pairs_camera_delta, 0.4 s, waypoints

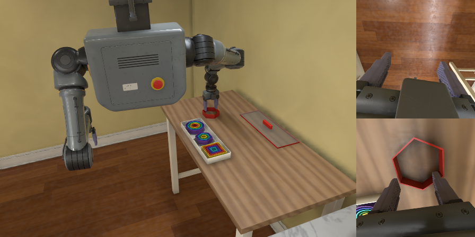R 212 -70 1735, 4 86 50, 95 -19 25, 64. L -476 129 1368, 5 86 51, 98 -13 13, 94. Base. Camera 1753, -5 -86 -51

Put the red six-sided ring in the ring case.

R: position x=+5 y=-6 z=+19 rotation rx=+0.3 ry=+0.2 rz=-0.2 | L: position x=+0 y=+0 z=+0
